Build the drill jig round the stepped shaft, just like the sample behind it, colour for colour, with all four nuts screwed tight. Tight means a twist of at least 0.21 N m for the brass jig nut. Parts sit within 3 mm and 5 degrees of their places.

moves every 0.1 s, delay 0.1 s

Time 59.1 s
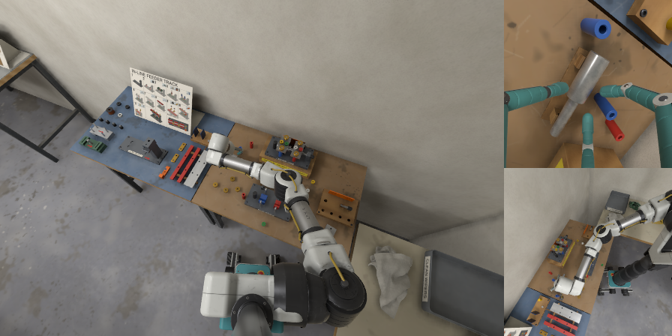C563 R479774413515593534536463585044t500464700i521512700m479512700e538690329

hold
hold
hold
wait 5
R500502500
R500506502
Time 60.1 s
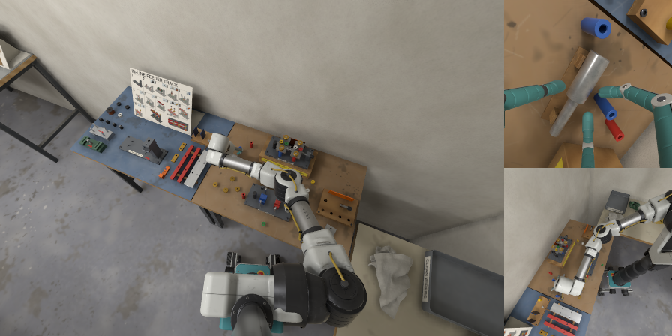C563 R479774413515593534536463585044t500460700i520511700m480511700e537690329

R501513504
R501517506
R502517505
R502513504
R501507502
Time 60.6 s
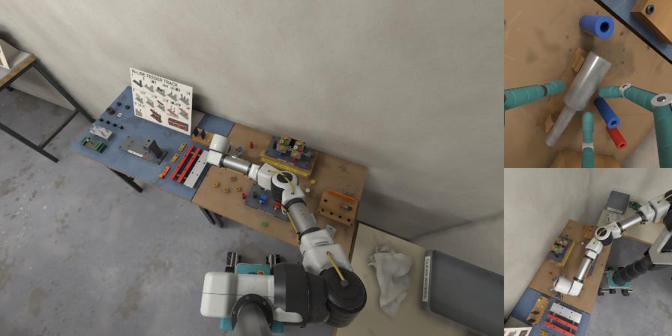C563 R480780415515593534536463585044t500460700i520511700m480511700e533692327

hold
hold
hold
Rt500511500i491495500m510494500
hold
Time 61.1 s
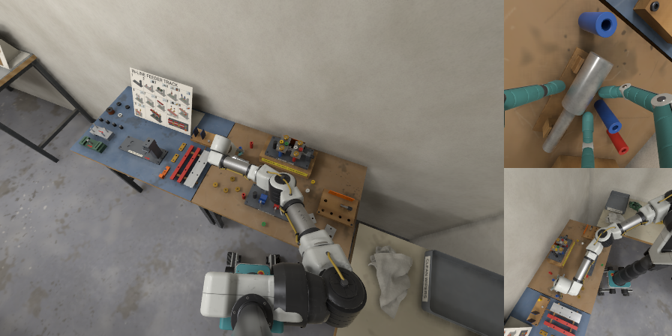C563 R480782416515593534536463585039t500462700i518510700m483510700e532693327

Ri492495500
Rt500509499i494496500m505497499
Rt500513498i492494499m506495498
Rt500516496i491493497m508493496
Rt500518496i492491496m508491496
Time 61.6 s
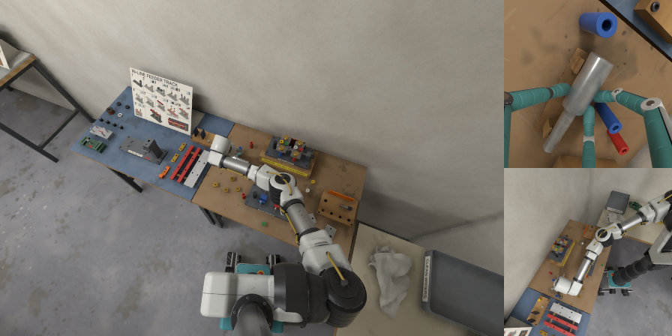C563 R480782416515593534536463586025t500468700i509508701m490508700e533693327

Rt500519496i495490496m508490495
Rt500518496i498489496m508488495
hold
R499498499
hold
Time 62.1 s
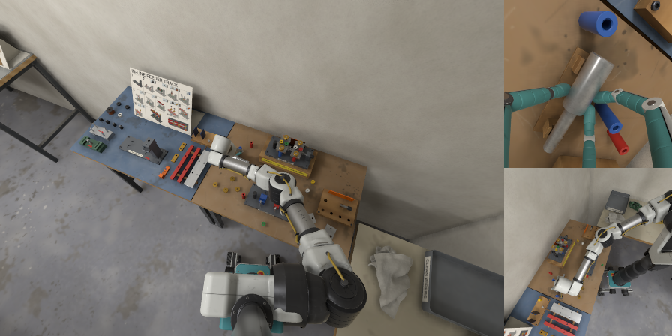C563 R481782416515593534536463585024t500468700i509507699m491507699e532693327

hold
R499493499
R500486498
R503473494
R507460487e534487512
R515450474e551486514
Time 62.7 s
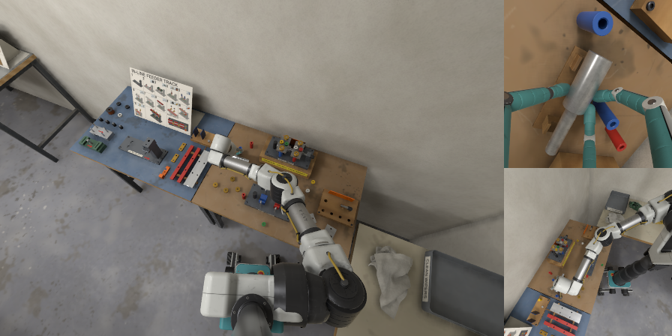C563 R481777415515593535536462585024t500468700i510506700m493507699e539691328

R524447463e562487512
R531451453e566492506
R535457449e563494501
R536470446e558500495
R536481446e554503491
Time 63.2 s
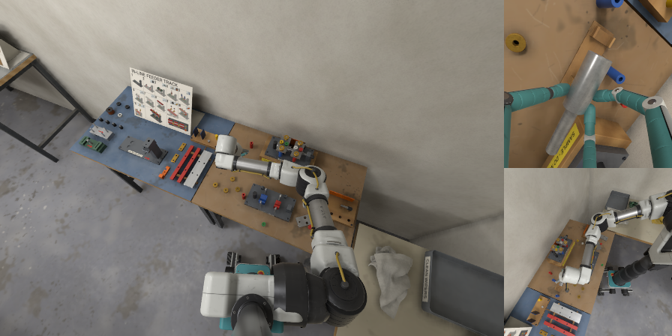C563 R492758398514592535536462585024t500468700i511506700m493507699e566688330

R536492445e550507487
R535495446e547508485
R535498446e545508483
R535498446e543508481
R535498446e543506479
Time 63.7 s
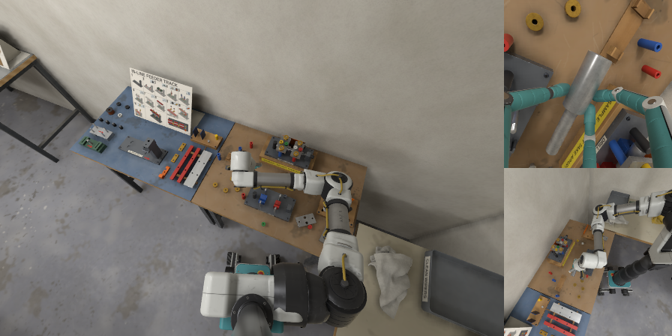C563 R507755376514592535536462585024t500468700i511506700m493507699e586691324

R535498446e541506477
R534499447e540505476
R532500451e537505476
R526508459e530506478
R519516470e522508481
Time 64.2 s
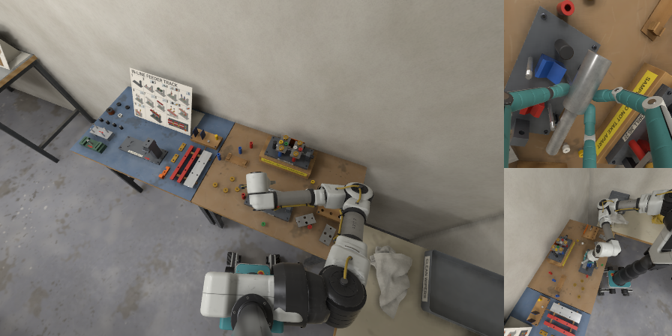C563 R522756354514593535536462585024t500468700i511506700m493507699e602694314

R510526482e512510485
R503531491e506512488
R500528497e502510492
R498520499e501507494
R499510499e502503496
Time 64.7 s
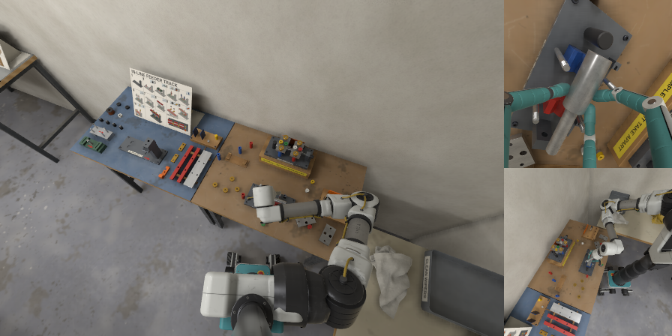C563 R526768348515593534536462585024t500468700i511506700m493507699e604699309

Re503500498
hold
hold
hold
R499498499501502502500
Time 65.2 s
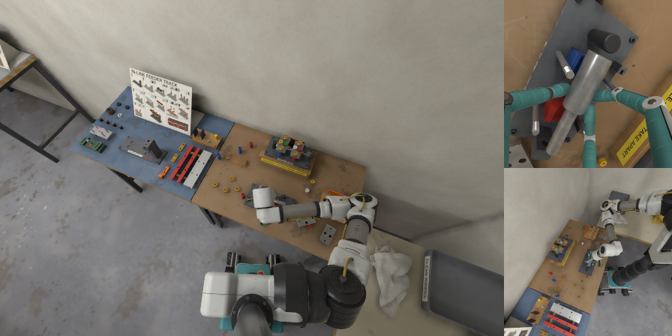C563 R526770348515593534536462585024t500468700i511506700m493507699e604699309

R499500499502504504500
R499501499502504505500
R499502499501503504500
R498502499
R498503499
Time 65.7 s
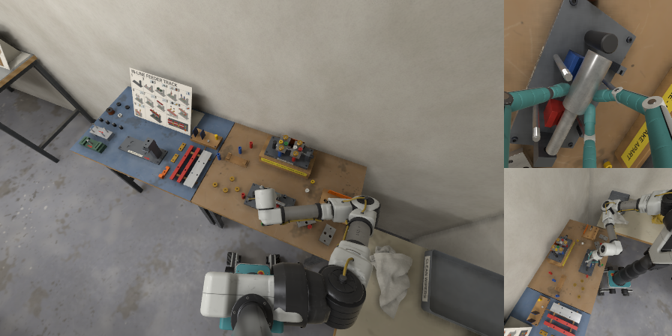C563 R525772349512593536542463583024t500468700i511506700m493507699e606701307

R497504499
R498504499
R498504499
R499502499
hold
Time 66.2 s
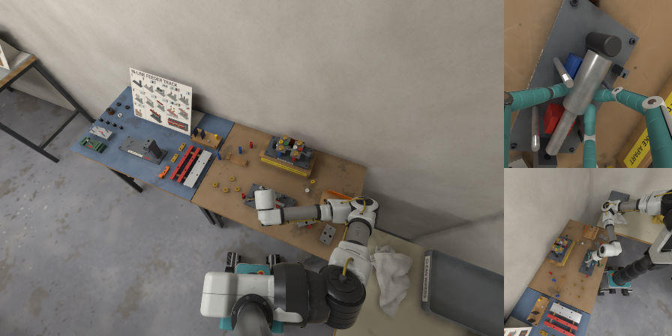C563 R525774349512593536542463583024t500468700i511506700m493507699e605702306

R499499499
hold
R499498499
hold
Rt500489500i509505500m491505500
Rt500487500i508505499m493504499
Rt500487500m494504498
R499501498i505503500m492504500
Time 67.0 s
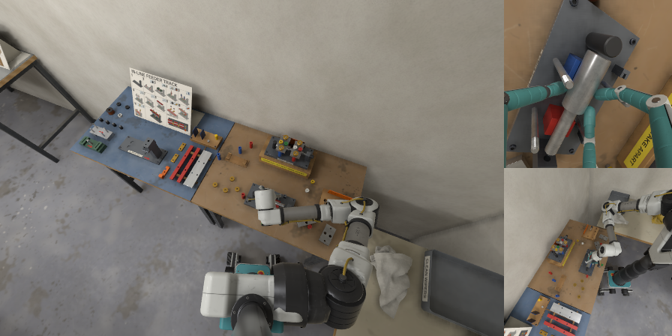C563 R525774349511593536542463583041t500457700i518510699m487510698e606702307

Rt500502500i502501501m494502502
Rt500505499m496500502
Ri499500500
Ri499500500m501499500
Rt500501500
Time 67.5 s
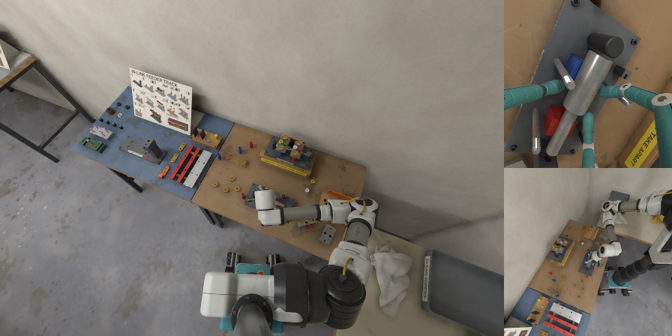C563 R525775349511593536542463583044t500460699i519511699m481512699e606702306

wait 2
R498493497
R498488496
R498482496e503492503
R499479497e503490504
R499471498e503487506
R500464499e505485507
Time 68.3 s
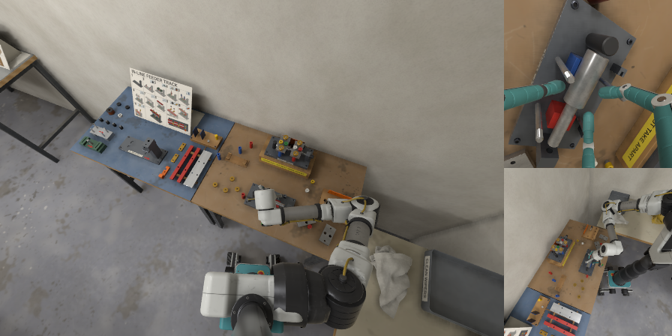C563 R525769348511593536542463583044t500460699i519511699m481512699e606700308

R508467501499496500500
R520476503498491500500
R541487505496482500500
R559494506494475501500
R573497506493469501500e573449440
